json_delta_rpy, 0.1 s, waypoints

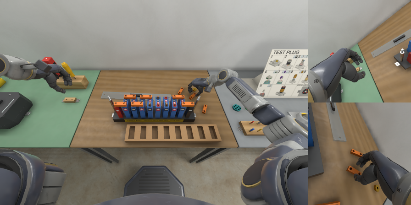R 601 -264 41, 0 0 -100, 73 69 0, 30, tips 15 25 124, 24 69 125, 7 69 125, -10 40 66, -21 39 60. L 450 382 262, 0 0 -100, -100 0 0, 29, tips 14 -25 124, 24 -69 125, 6 -69 125, -10 -40 66, -21 -39 60. Base. Head 0 54. Camera 106 0 627, 58 0 -81, 0 -100 0

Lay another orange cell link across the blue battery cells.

{"right": {"position": {"x": 0.1, "y": 1.1, "z": -18.0}, "rotation": {"roll": 0.0, "pitch": -0.1, "yaw": 0.7}, "grip": 0.30, "thumb": {"thumb_x": 0.1, "thumb_y": 1.4, "thumb_z": 0.0}, "index": {"index_x": 0.0, "index_y": -1.9, "index_z": 0.0}, "middle": {"middle_x": 0.0, "middle_y": -2.0, "middle_z": 0.0}, "ring": {"ring_x": -0.2, "ring_y": -0.4, "ring_z": -0.2}, "little": {"little_x": -0.1, "little_y": -0.6, "little_z": -0.5}}, "left": {"position": {"x": 0.0, "y": 0.1, "z": 0.4}, "rotation": {"roll": -0.2, "pitch": 0.2, "yaw": -0.6}, "grip": 0.31, "thumb": {"thumb_x": 0.1, "thumb_y": 0.6, "thumb_z": 0.0}, "index": {"index_x": 0.0, "index_y": -0.3, "index_z": 0.0}, "middle": {"middle_x": 0.0, "middle_y": 0.2, "middle_z": 0.9}, "ring": {"ring_x": 0.0, "ring_y": -0.1, "ring_z": -0.2}, "little": {"little_x": 0.4, "little_y": 0.0, "little_z": 0.0}}, "base": {"forward": -0.2, "left": -0.3, "turn_left": 0.0}, "head": {"pan": 0.4, "tilt": -0.1}}
